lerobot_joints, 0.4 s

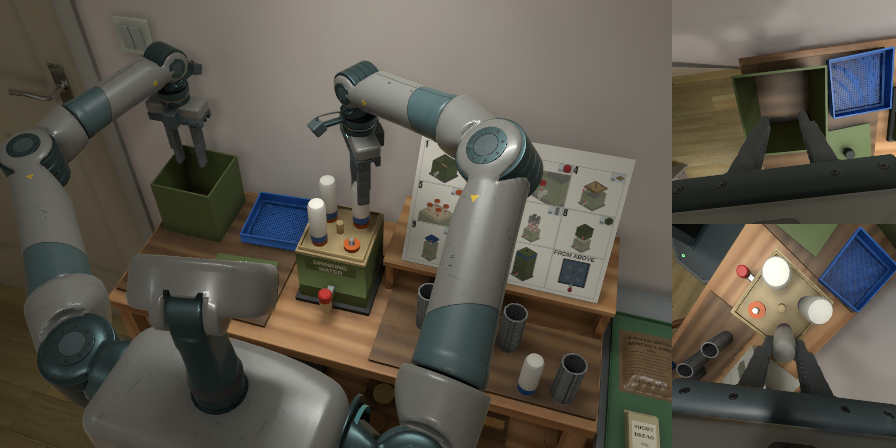R joints 116 5 -114 74 -59 79 116, 656 35 255, 0 0 -100, 82 57 0, 35. L joints 99 51 -94 71 -86 94 -157, 696 468 198, 0 0 -100, 6 -100 0, 46. Torso joints 747. Base. Camera -257 -295 1175, 64 27 -72, 35 -94 -4
{"right_j1.pos": 116.1, "right_j2.pos": 4.6, "right_j3.pos": -113.7, "right_j4.pos": 73.8, "right_j5.pos": -58.6, "right_j6.pos": 78.6, "right_j7.pos": 116.0, "right_grip.pos": 28, "left_j1.pos": 98.9, "left_j2.pos": 50.6, "left_j3.pos": -94.0, "left_j4.pos": 70.5, "left_j5.pos": -85.6, "left_j6.pos": 94.2, "left_j7.pos": -156.6, "left_grip.pos": 36, "t1.pos": 747.0, "forward.pos": 0.0, "left.pos": 0.0, "turn_left.pos": 0.0}

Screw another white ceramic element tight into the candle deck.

{"right_j1.pos": 120.5, "right_j2.pos": 1.8, "right_j3.pos": -122.6, "right_j4.pos": 73.0, "right_j5.pos": -49.8, "right_j6.pos": 73.9, "right_j7.pos": 161.7, "right_grip.pos": 22, "left_j1.pos": 98.9, "left_j2.pos": 50.5, "left_j3.pos": -94.0, "left_j4.pos": 70.4, "left_j5.pos": -85.6, "left_j6.pos": 94.3, "left_j7.pos": -156.6, "left_grip.pos": 36, "t1.pos": 746.3, "forward.pos": 0.0, "left.pos": 0.1, "turn_left.pos": 0.0}
